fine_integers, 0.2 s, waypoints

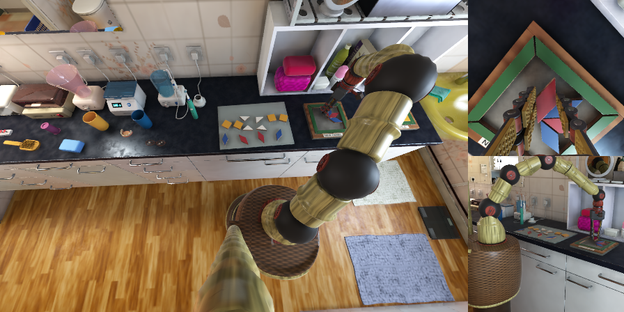R 665 -289 58, 0 1 -100, 80 -60 0, 31. Camera 36 191 813, 36 3 -93, 9 -100 0
66452,-28902,5809,-28044,-14033,-34,3056

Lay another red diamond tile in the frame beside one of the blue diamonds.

66688,-29284,5719,-27924,-14294,-2,2685
